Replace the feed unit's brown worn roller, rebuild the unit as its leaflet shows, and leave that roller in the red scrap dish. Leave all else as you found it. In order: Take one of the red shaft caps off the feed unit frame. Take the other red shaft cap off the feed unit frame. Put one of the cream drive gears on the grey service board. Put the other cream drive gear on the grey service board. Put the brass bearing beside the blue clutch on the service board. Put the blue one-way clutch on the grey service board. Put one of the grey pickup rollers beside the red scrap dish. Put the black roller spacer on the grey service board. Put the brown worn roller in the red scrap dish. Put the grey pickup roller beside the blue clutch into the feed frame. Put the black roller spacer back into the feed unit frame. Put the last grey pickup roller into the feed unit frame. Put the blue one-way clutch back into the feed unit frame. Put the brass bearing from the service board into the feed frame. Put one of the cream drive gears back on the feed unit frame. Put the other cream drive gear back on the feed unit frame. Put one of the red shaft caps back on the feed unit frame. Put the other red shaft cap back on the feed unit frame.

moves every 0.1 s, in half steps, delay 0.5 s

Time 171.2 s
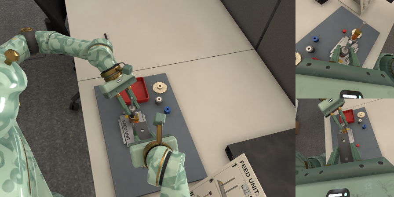C554 R505669338481571568596500527035e529665239 L496691376548571448427499432027e404666429

L488446507
L475476516
L454510532
L438538544
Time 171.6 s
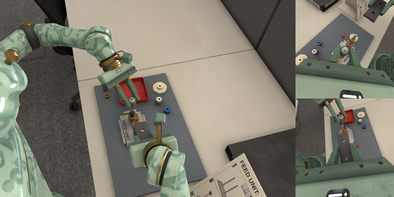C554 R505669338481571568596500527035e529665239 L496675376548571448427500432027e407658431

L432554549
L435566547
L443576541
L454586532
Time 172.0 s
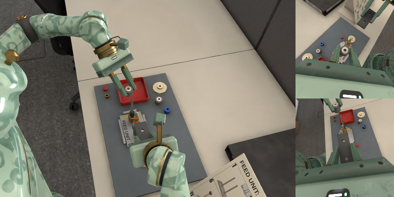C554 R505669338481571568596500527035e529665239 L490669380548571448427499432027e401655433

L468594524
L478596517
L487586510
L494570502
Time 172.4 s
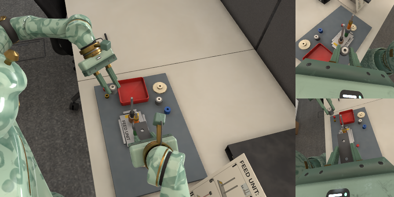C554 R505669338481571568596500527035e529665239 L477683390548571448427499432027e381659433

L499546498
L499524498502500499514
hold
hold
